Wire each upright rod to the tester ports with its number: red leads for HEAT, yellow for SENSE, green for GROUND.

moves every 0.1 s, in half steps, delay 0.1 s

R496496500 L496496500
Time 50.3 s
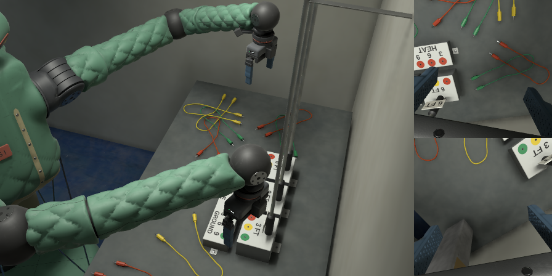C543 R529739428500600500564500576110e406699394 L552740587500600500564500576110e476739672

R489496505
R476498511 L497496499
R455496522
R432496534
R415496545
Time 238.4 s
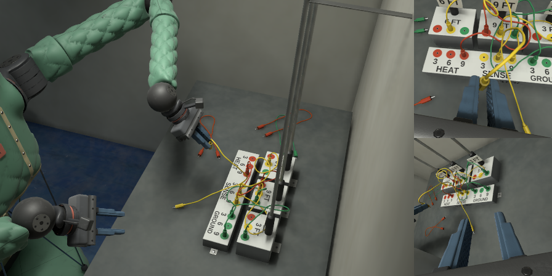C543 R456738430575556537505550413030e317706330 L513768525566574485464513407011e461710657

L546568494483494499500
L536558493486496500500
L526544495490498499500
L517526496494498499500
L508514497
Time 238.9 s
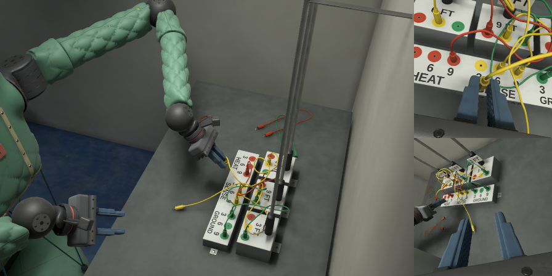C543 R456738430575556537505550413030e317706330 L524784523567571478468501405011e464720657

L503504501
hold
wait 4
L499498503
hold
L499498503
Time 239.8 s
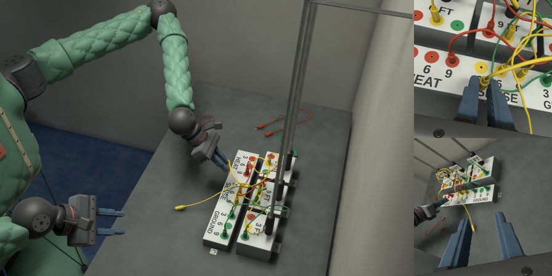C543 R456738430575556537505550413030e317706330 L525786523567571478468500405011e464721656

hold
hold
L504500500e506494491
L515506497
L526512495
L533520493499500498500
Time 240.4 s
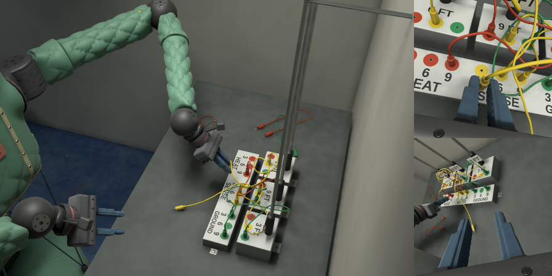C543 R456737430575556537505550413030e317706331 L529788522567571478468500405011e465720655

L537520491
L534520490
L526520493e516506478
L516518492499500498500
L508512495
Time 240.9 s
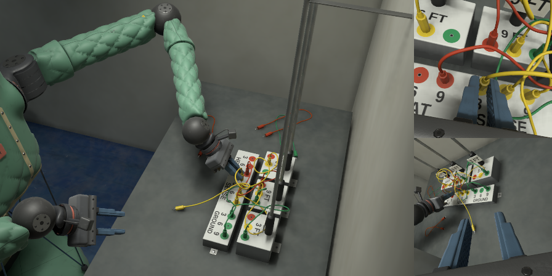C543 R456737430575556537505550413030e317706330 L537794520568570477468500405011e468723650

L502508499
L498506501
L498508501
L498510501
L499510503
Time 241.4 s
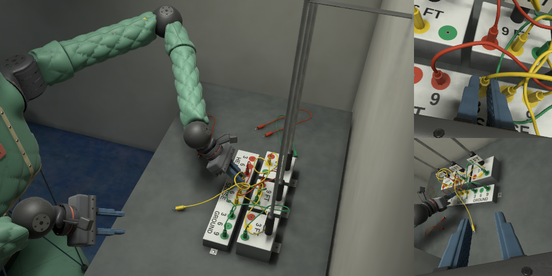C543 R456737430575556537505550413030e317706330 L538797519568570477468500405011e469725649

L499512503
L501514502499500503500
L501516502500500504500
L501518502500500504500
L501522502503500505500
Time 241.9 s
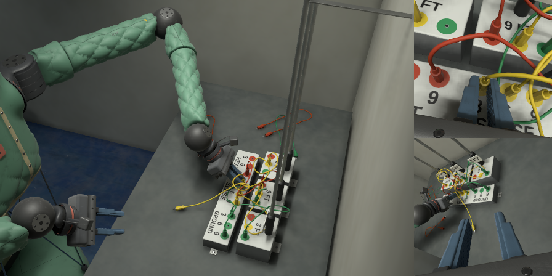C543 R456737430575556537505550413030e317706330 L538800519567571477468499405011e469726649

L501528502e511502484
L501530502502500506500
hold
hold
L501530502503500508500
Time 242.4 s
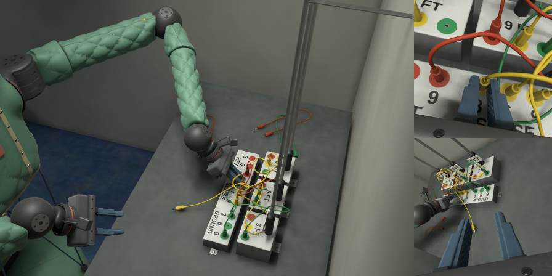C543 R456738430575556537505550414030e318706331 L538800519567571478469500405012e470726649

hold
L501526502
L501516502500500504500
L500506500501500502500
L498498501500500500500
L498494501
hold
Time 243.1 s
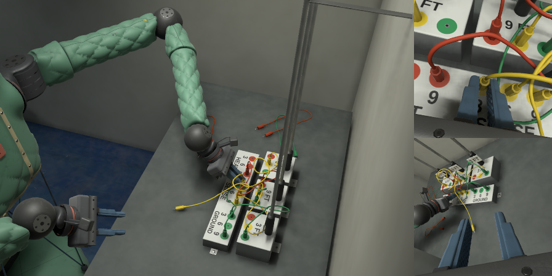C543 R457738430574556537505550414030e317706331 L538800519567571478469500405011e469726649

hold
hold
L500496500499500498500
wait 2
L500502500500500500500
L500508500
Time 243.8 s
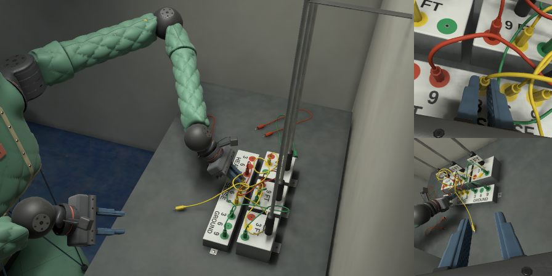C543 R456737430575556537505550413030e317706330 L538800519567571478469500405011e470726649

L501512502499500503500
L501518502500500504500
L501522502
L501528502502500506500e509504487
hold
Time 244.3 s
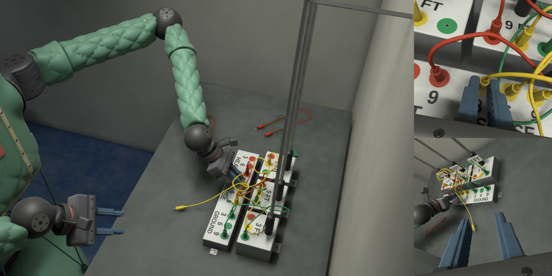C543 R456737430575556537505550413030e317706331 L538800519567571478469500405011e470726649

hold
hold
hold
L501516502500500504500
L500506500501500502500
L498500501500500500500
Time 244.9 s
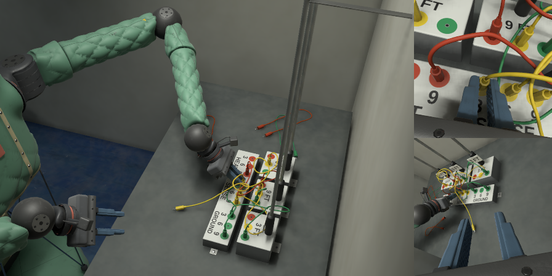C543 R456738430575556537505550414030e318706331 L538800519567571478469500405011e470726649

L498496501
hold
hold
hold
hold
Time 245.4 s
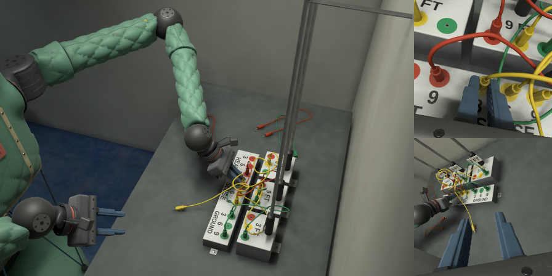C543 R456737430575556537505550413030e317706330 L538800519567571478469500405011e469726649

L498496501499500498511
hold
hold
hold
L497496502
L491486504
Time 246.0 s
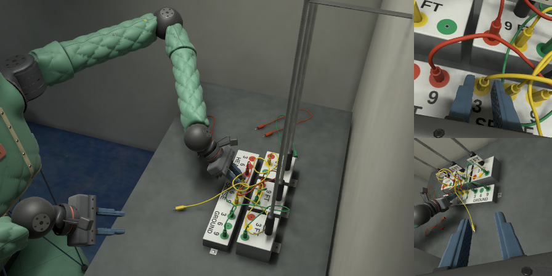C543 R456737430575556537505550413030e317706330 L538799519567570477469500405022e469726649

L481472507e496486505
L464450514e488476515
L451432517e482474524
L444420520e478472526
L442418521e477474527
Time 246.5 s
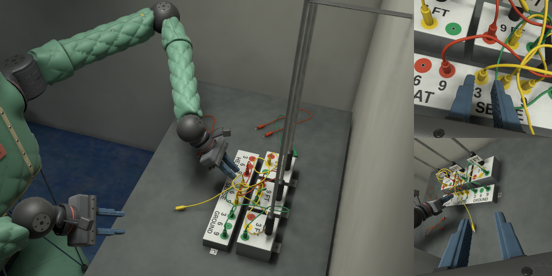C543 R456737430575556537505550413030e317706330 L529787522567570477469499405022e464719656

L453434516e481476519
L467454512
L484476505
L495490503
hold
